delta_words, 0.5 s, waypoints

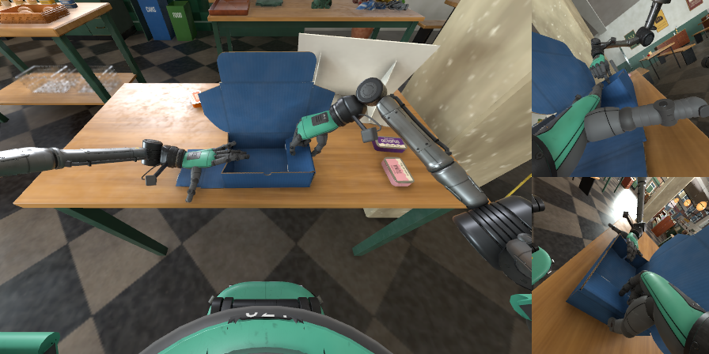R 115 395 375, -5 100 8, -100 -6 2, 29, tips 15 16 125, 14 77 126, 6 44 74, -10 40 66, -21 39 60. L -135 479 338, 55 83 -8, -83 54 -11, 96, tips 118 6 48, 17 -153 80, 3 -157 96, -17 -146 94, -36 -138 55. Base. Head 0 46. Camera 1263, 0 81 58, 100 0 0

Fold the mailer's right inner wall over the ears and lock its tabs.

R left 1 down 14 away 2 tipnear 1 cw 1 tipright 15 open 1t500500500i501499500m500500500r500500501l500500499 L left 1 down 10 near 1 tipnear 2 tipleft 1t499501500i501501503m502501503r499501502l500500503 B500500500
